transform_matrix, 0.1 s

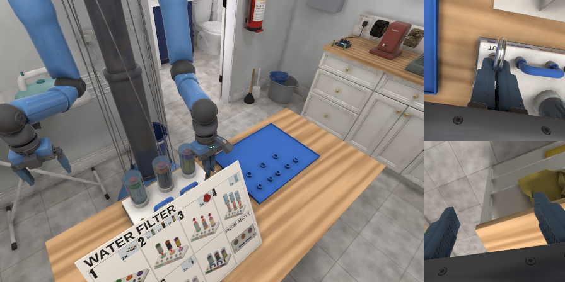R 350 -345 148, 0 0 -100, 0 100 0, 94. L 543 127 119, 17 0 -99, 16 -99 3, 8. Base. Camera 973 -104 727, -63 35 -70, 47 88 2
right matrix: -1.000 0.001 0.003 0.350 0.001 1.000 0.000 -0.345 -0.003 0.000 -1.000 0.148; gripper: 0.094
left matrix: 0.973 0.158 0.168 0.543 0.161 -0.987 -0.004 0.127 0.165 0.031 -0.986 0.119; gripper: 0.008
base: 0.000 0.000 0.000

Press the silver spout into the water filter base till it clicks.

right matrix: -1.000 0.001 0.002 0.351 0.001 1.000 -0.002 -0.343 -0.002 -0.002 -1.000 0.148
left matrix: 0.972 0.160 0.170 0.545 0.158 -0.987 0.025 0.133 0.172 0.002 -0.985 0.114; gripper: 0.000
